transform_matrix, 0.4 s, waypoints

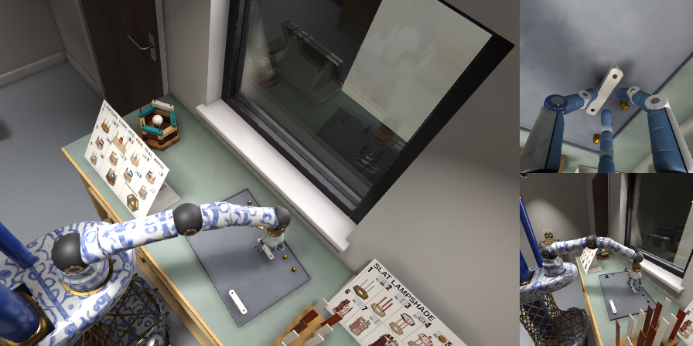R 617 -313 49, 0 0 -100, 98 -18 0, 33, tips 0 -24 147, 22 13 146, -21 13 147. Base. Camera 57 -541 1423, 47 30 -83, 70 -69 15
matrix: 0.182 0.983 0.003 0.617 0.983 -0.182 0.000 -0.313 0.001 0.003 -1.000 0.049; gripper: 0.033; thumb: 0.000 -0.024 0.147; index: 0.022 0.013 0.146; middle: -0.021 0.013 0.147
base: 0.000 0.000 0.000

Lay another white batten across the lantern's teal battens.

matrix: 0.182 0.983 0.005 0.617 0.983 -0.182 -0.001 -0.313 0.000 0.005 -1.000 0.030; gripper: 0.028; thumb: 0.000 -0.023 0.146; index: 0.019 0.011 0.146; middle: -0.020 0.011 0.146
